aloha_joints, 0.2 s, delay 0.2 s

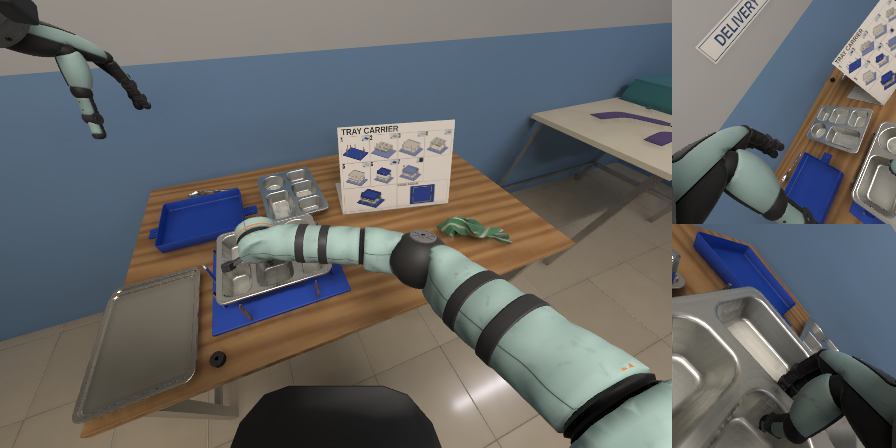R joints 79 -1 -74 68 59 -87 96, 479 183 93, 0 -4 -100, 95 32 -1, 23, tips 13 18 105, 18 54 106, 4 54 105. L joints -1 142 21 101 143 -64 46, 466 313 468, 0 0 -100, -100 0 0, 81, tips 13 10 103, 18 -89 104, 3 -90 105. Torso joints 261. Base. Head 0 42. Camera 132 3 607, 67 0 -75, 0 -100 0
[-0.010, 2.476, 0.363, 1.761, 2.488, -1.110, 0.800, 1.00, 0.013, 0.010, 0.103, 0.018, -0.089, 0.104, 0.003, -0.090, 0.105, 1.376, -0.022, -1.286, 1.180, 1.029, -1.527, 1.668, 0.29, 0.013, 0.018, 0.105, 0.018, 0.054, 0.106, 0.004, 0.054, 0.105, 0.261, 0.000, 0.000, 0.000, 0.000, 0.733]

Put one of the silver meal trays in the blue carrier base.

[-0.008, 2.476, 0.363, 1.761, 2.489, -1.112, 0.800, 1.00, 0.013, 0.010, 0.103, 0.018, -0.089, 0.104, 0.003, -0.090, 0.105, 1.403, -0.032, -1.392, 1.125, 1.038, -1.418, 1.686, 0.11, 0.018, 0.053, 0.090, 0.017, 0.030, 0.096, 0.004, 0.043, 0.100, 0.261, 0.000, 0.000, 0.000, 0.000, 0.733]
